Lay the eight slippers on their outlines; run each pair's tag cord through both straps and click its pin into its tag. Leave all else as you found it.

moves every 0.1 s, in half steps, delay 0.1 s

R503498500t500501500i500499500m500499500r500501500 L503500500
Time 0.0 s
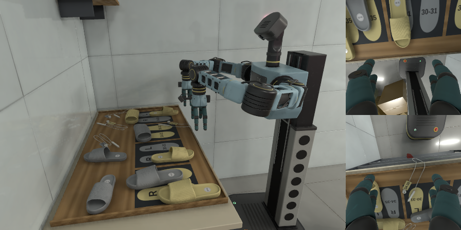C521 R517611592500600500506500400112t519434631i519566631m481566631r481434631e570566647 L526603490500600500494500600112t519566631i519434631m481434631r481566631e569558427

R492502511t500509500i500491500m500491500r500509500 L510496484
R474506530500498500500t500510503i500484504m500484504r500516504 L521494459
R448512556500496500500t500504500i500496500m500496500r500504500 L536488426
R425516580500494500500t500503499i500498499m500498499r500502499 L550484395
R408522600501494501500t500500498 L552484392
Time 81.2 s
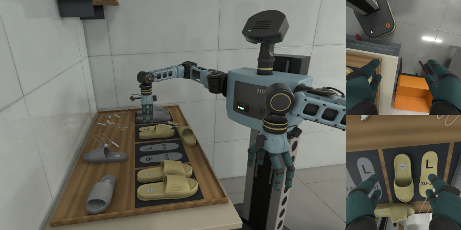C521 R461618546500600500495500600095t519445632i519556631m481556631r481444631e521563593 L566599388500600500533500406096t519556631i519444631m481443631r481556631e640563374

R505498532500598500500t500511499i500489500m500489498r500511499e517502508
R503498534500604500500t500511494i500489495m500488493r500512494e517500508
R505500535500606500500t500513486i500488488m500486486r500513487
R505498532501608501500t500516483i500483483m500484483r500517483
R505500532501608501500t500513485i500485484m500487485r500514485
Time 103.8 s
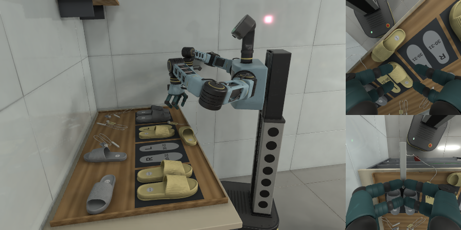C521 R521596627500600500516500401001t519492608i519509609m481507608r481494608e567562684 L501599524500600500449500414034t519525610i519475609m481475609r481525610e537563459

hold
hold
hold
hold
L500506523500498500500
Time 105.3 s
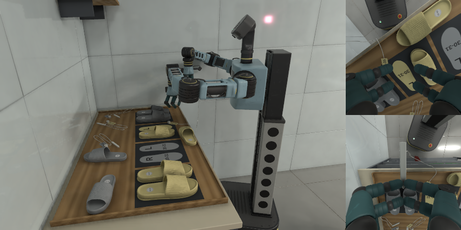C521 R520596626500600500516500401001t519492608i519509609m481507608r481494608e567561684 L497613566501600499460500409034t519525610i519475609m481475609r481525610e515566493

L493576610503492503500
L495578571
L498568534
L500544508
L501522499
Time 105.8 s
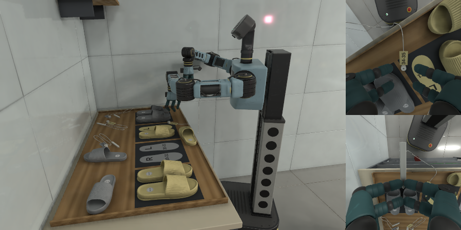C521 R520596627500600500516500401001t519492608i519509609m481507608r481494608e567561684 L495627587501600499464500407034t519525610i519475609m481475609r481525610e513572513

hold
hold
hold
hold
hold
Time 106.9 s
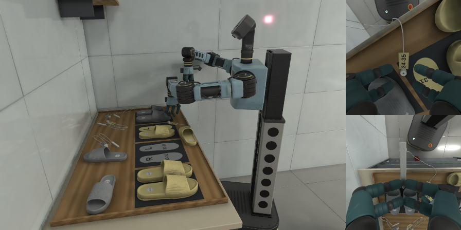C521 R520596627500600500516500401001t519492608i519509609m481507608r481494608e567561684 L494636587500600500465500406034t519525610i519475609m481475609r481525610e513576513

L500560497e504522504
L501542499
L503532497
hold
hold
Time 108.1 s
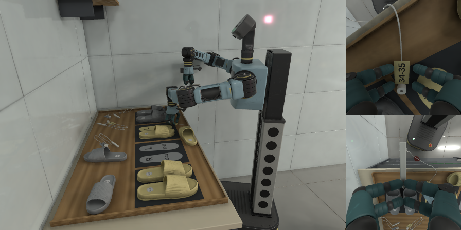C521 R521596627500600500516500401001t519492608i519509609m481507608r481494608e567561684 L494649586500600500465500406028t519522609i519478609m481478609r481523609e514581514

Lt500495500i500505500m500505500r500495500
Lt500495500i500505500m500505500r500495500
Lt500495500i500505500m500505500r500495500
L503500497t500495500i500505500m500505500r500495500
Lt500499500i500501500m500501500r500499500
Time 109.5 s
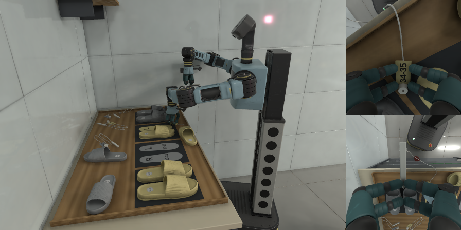C521 R520596627500600500516500401001t519492608i519509609m481507608r481494608e567561684 L494649586500600500465500406017t519516609i519483609m481483609r481516609e514581514

L490480465500536500500
L490494462500540500500
L491506466500534500500
L495516479500522500500
L500522489
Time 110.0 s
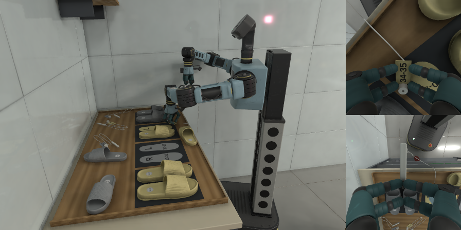C521 R520596627500600500516500401000t519491610i519508608m481507608r481494608e567561684 L492646581500600500446500416017t519516609i519483609m481483609r481516609e514579508

L501518496
hold
hold
Rt500503498i500497499m500498499r500502499
hold
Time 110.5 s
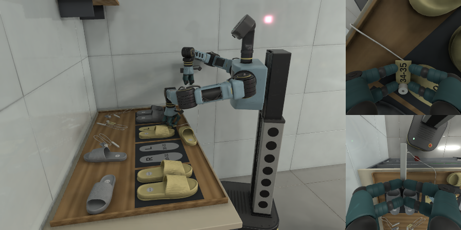C521 R520596627500600500516500401000t519491610i519508608m481507608r481494608e567561684 L492649579500600500442500419017t519516609i519483609m481483609r481516609e514580507

hold
hold
hold
hold
Lt500498499i500503498m500503498r500497498
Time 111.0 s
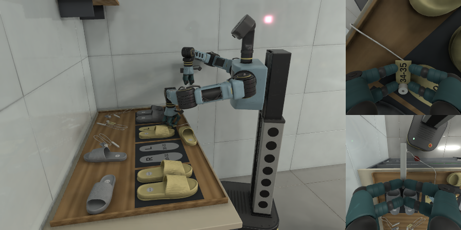C521 R520596627500600500516500401000t519492610i519508609m481507608r481494608e567561684 L492649579500600500442500419017t519516609i519483609m481483609r481516609e514580507

Lt500501500i500501500m500501500r500501500
Lt500502500i500498500m500498500r500502500
Lt500505500i500495500m500495500r500505500
Lt500508501i500491501m500491501r500509501
hold
hold
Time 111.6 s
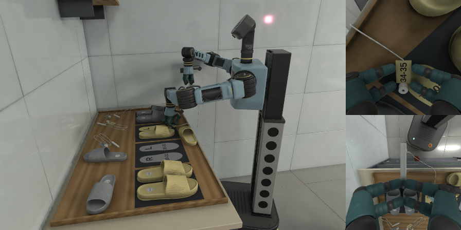C521 R520596627500600500516500401000t519492610i519508609m481507608r481494608e567561684 L492649579500600500442500419028t519522610i519478610m481478609r481522610e514580507

Rt500503497i500497499 Lt500502500i500498500m500498500r500502500
hold
hold
hold
hold
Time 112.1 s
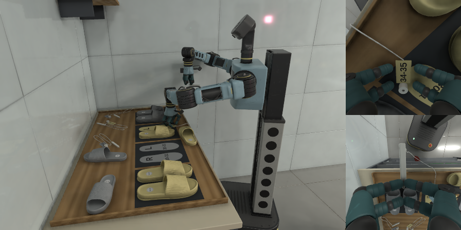C521 R520596627500600500516500401000t519493608i519509610m481507608r481494608e567561684 L492649579500600500442500419034t519525610i519475610m481475610r481525610e514580507

hold
Ri500495497
R503498508 L501488499
R507498527 L501466499
R512500554 L501432499
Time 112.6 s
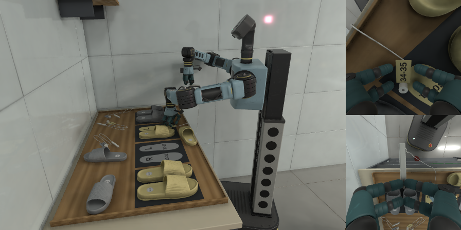C521 R520596627500600500516500401000t519493608i519509610m481507608r481494608e567561684 L492648579500600500442500419034t519525610i519475610m481475610r481525610e514580507

R517500578 L501400499
R517500583t500501500i500495496 L496376504
R515498573 L486368511
R511498549 L471400522
R506498525 L454464533
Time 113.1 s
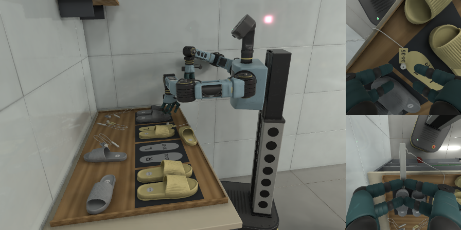C521 R523596642500600499516500401000t519492609i519509610m481507608r481494608e578563690 L490626581500600500442500419034t519525610i519475610m481475610r481525610e513571506

L454520530500500500500
L469550520
L487546507
hold
L501512499
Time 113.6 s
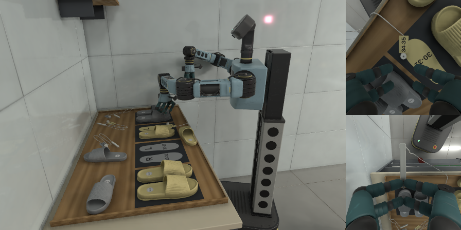C521 R523596645500600500516500401000t519492609i519508610m481507608r481494608e580563691 L483629585500600500442500419034t519525610i519475610m481475610r481525610e513571515

hold
hold
R501500499
hold
hold
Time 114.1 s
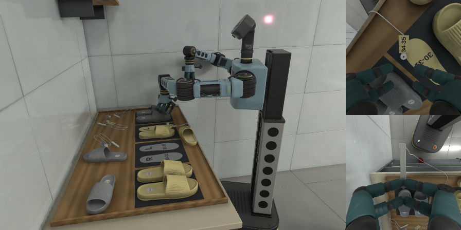C521 R523596644500600500516500401000t519492609i519508610m481507608r481494608e580563691 L483630586500600500442500419034t519525610i519475610m481475610r481525610e513572515

hold
R503498494
hold
hold
hold
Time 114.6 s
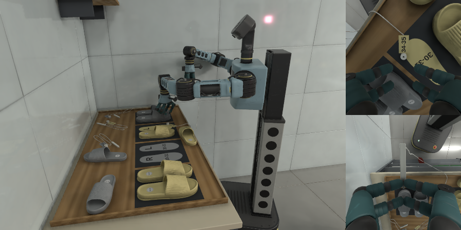C521 R524596644500600500516500401000t519492609i519508610m481507608r481494608e580563691 L483630586500600500442500419034t519525610i519475610m481475610r481525610e513572515

hold
R501500499 L500518494
L500540492
L500566492
L501578493
L503574494
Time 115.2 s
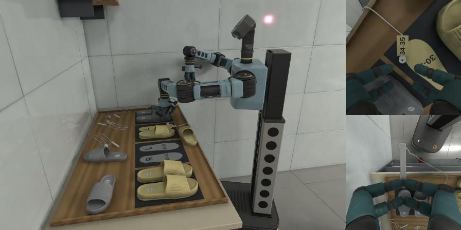C521 R524596644500600500516500401000t519492609i519508610m481507608r481494608e580563691 L483637585500600500442500418034t519525610i519475610m481475610r481525610e513574515

L503560497
L501542499
Ri500495496 L501530499
L501518499
hold
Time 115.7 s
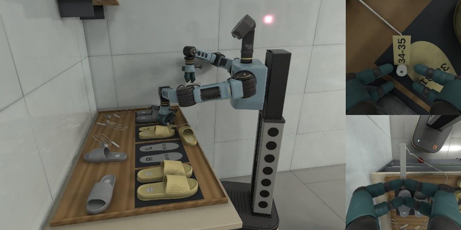C521 R524596644500600500516500401000t519492609i519508610m481507608r481494608e580563691 L483648585500600500442500419034t519525610i519475610m481475610r481525610e514580516

hold
hold
L501502496t500496500i500505500m500504500r500496500
hold
Lt500496500m500505500r500496500
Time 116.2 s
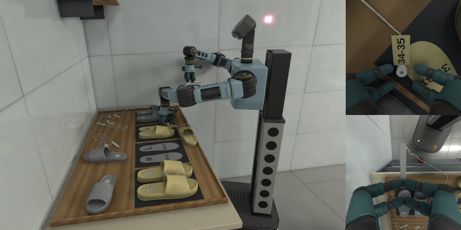C521 R524596644500600500516500401000t519492610i519508609m481507608r481494608e580563691 L483649585500600500442500419031t519524610i519476609m481476609r481524610e514580516

Lt500495500i500505500m500505500r500495500
L501500499t500495500i500505500m500505500r500495500
Lt500495500i500505500m500505500r500495500
Lt500495500i500505500m500505500r500495500
Lt500495500i500505500m500505500r500495500
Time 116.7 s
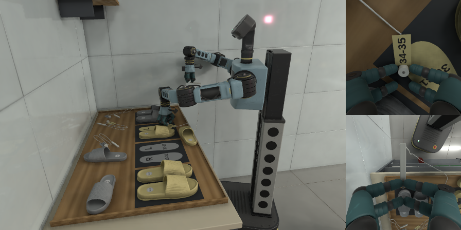C521 R524596644500600500516500401000t519492610i519508609m481507608r481494608e580564691 L483649585500600500442500419017t519517609i519483609m481483609r481517609e514581516

Lt500499500i500501500m500505500r500495500
Lt500500499i500500499m500505500r500495500
Lm500505500r500495500
Lm500505500r500495500
Lm500505500r500495500
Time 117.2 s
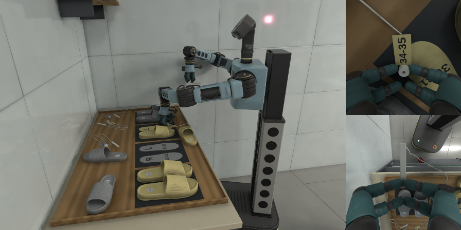C521 R524596644500600500516500401000t519491610i519508609m481507608r481494608e580564691 L483649585500600500442500419017t519517609i519484609m481490609r481510609e514581516

Lm500505500r500495500
Lt500499499i500501499m500501499r500499499
Lt500497498i500504498m500502497r500498497
Lt500496498i500506497m500503496r500496496
Lm500504496
Lt500496498
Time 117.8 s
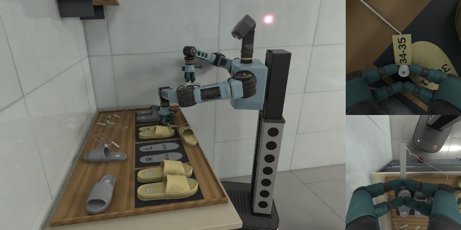C521 R524596644500600500516500401000t519491610i519508609m481507608r481494608e580563691 L483649585500600500442500419017t519516609i519483609m481493608r481507608e514581516

Li500507496
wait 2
R503478497 L503474497
R503456497 L503444497
R501428496 L501404499
R501414496e486456489 L501376499
R500420497e490448487 L501354499
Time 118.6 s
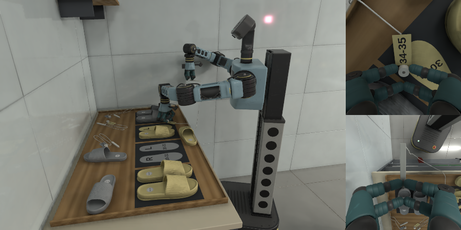C521 R524590644500600500516500401000t519491610i519508609m481507608r481494608e579562690 L483642584500600500442500418017t519516609i519484609m481494607r481506608e514577514

R500436497e496454490 L503344497
R501460499t500503498i500497497e496474493 L503340497
Re494486494 L503340497
R503494497 L501342499
L503342494
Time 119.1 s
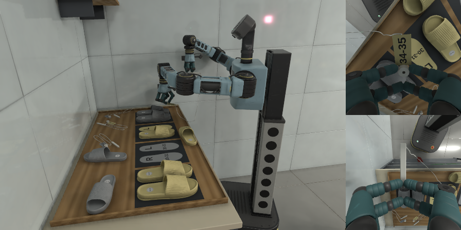C521 R523578644500600500516500401000t519492610i519508609m481507608r481494608e578554688 L483610584499600500442500419017t519516609i519484609m481494607r481506608e513563514

L510352476e518412501
L519366446e522408469
L530404406e522428418
R501498496500500500500 L538444375e525450379
L543478352e529476358
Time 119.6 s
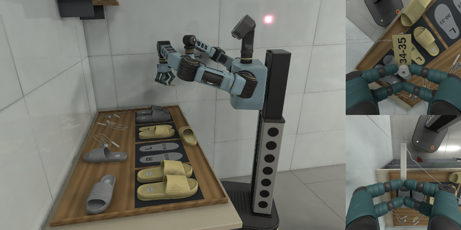C521 R523578644500600500516500401000t519492609i519508609m481507608r481494608e578554688 L485581578499600500442500419017t519516609i519484609m481494607r481506608e517546510

L545494345
L548500345
L549502347
L546502349
L543502358
